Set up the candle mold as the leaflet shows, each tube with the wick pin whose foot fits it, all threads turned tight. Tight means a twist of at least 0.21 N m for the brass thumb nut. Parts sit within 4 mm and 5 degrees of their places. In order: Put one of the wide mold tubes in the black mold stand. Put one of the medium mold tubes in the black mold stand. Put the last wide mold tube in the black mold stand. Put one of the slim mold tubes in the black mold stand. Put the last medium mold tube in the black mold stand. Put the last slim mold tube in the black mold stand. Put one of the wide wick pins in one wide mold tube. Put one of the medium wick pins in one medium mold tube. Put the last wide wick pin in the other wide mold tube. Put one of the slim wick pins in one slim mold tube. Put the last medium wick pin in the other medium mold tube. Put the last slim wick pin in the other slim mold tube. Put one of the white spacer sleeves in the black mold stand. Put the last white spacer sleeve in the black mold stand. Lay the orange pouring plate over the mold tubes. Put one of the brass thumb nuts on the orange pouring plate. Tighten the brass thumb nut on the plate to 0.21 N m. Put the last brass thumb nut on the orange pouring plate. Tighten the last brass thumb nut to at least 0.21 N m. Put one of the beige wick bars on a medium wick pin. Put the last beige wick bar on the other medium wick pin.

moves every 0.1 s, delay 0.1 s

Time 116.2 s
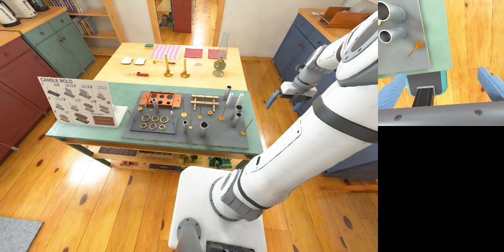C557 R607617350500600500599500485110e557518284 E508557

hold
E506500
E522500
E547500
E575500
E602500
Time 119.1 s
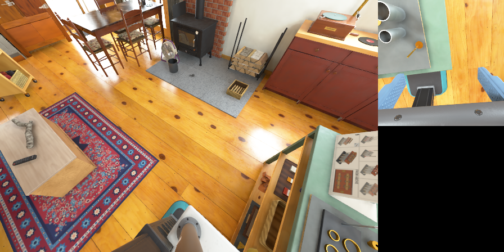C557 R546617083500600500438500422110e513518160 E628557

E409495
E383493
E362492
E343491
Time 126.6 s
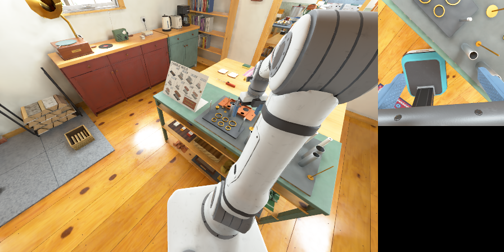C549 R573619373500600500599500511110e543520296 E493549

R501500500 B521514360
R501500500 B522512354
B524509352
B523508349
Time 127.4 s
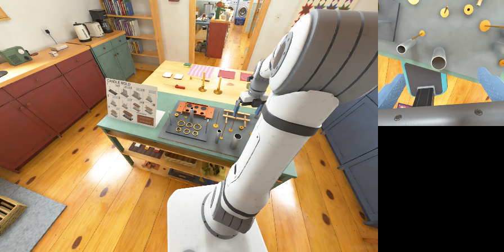C549 R574620372500600500599500510110e543520295 E493549

B518500391
R498498499 B518494416
B515495426
B513496437
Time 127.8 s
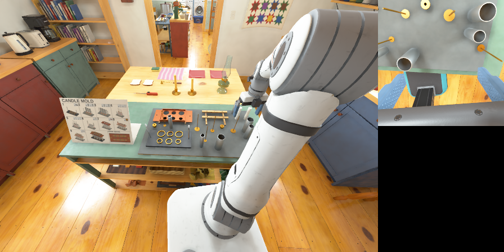C549 R574620372500600500599500510110e542520295 E493549

R497497497 B511493453
B507493469
R499501500500499500500 B503493480
hold
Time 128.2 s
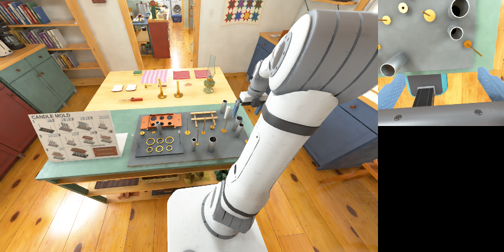C549 R573620372500600499599500511110e542520295 E493549

R499501501
hold
hold
hold
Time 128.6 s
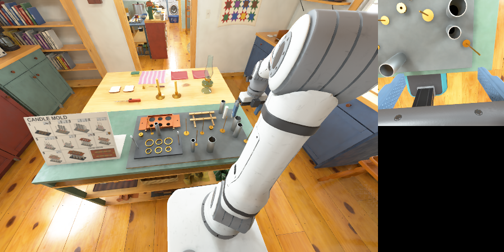C549 R573620373500600500599500511110e542520295 E493549

R501500500
hold
hold
R496496498500500500460 B500500500
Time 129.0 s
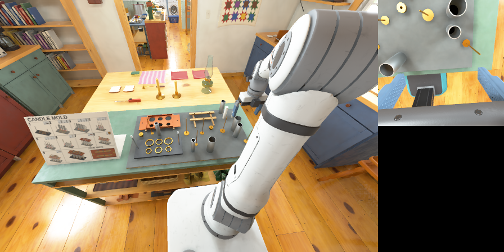C549 R573620373500600500599500511110e542520295 E493549

R489494496500499500460
R479502492500498500460
R470514489500498500460
R462524486500498500466
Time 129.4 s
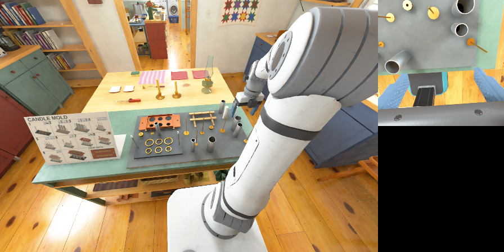C549 R567620371500600500599500513094e540519293 E493549

R458527484500497500500
R457528483500497500500
R458528484500497501500
R459528484500497501500
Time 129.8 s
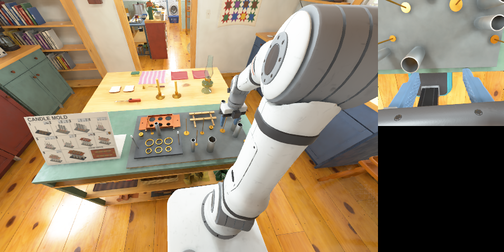C549 R548633363501600500598499517065e536518290 E493549

R461529485500497501500
R469532488
R479533492500498500500
R489527496
